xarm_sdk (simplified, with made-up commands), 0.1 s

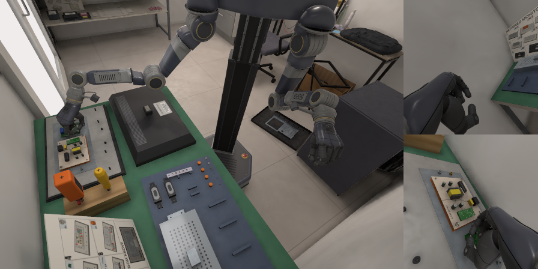R 443 -668 28, 0 0 -100, 96 -28 0, 0, tips 17 36 106, 19 55 108, 7 45 64, -10 42 57, -22 41 52. L 499 270 210, 57 0 -82, -82 -1 -57, 6, tips 17 -32 107, 18 -62 108, 6 -43 74, -10 -40 66, -21 -39 59. Base. Camera 934 -50 749, -65 -8 -75, -21 98 7
right.set_servo_cartesian([442.7, -667.7, 28.4, 179.9, 0.0, 73.5])
right.set_gripper_position(0)
right.move_thumb(17.3, 35.8, 105.7)
right.move_index(18.6, 55.1, 108.2)
right.move_middle(6.6, 44.7, 64.0)
right.move_ring(-10.3, 42.4, 56.9)
right.move_little(-21.7, 41.4, 51.8)
left.set_servo_cartesian([499.4, 269.7, 210.0, -145.2, 0.0, -89.6])
left.set_gripper_position(50)
left.move_thumb(17.1, -32.0, 106.7)
left.move_index(17.9, -62.3, 107.8)
left.move_middle(6.3, -43.1, 74.0)
left.move_ring(-10.1, -40.5, 65.9)
left.move_little(-21.3, -39.5, 59.2)
base.move(0.0, 0.0, 0.0)

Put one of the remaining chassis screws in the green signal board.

right.set_servo_cartesian([442.0, -667.4, 27.2, 179.9, 0.0, 73.5])
right.move_thumb(17.5, 38.5, 104.6)
right.move_index(18.9, 52.1, 107.2)
right.move_middle(6.6, 43.8, 66.2)
right.move_ring(-10.4, 41.9, 59.1)
right.move_little(-21.2, 40.5, 53.8)
left.set_servo_cartesian([499.5, 269.4, 210.0, -145.2, 0.0, -89.6])
left.set_gripper_position(55)
left.move_index(17.2, -62.4, 107.7)
left.move_middle(6.3, -43.3, 73.6)
left.move_ring(-10.0, -40.5, 65.3)
left.move_little(-21.0, -39.4, 59.2)
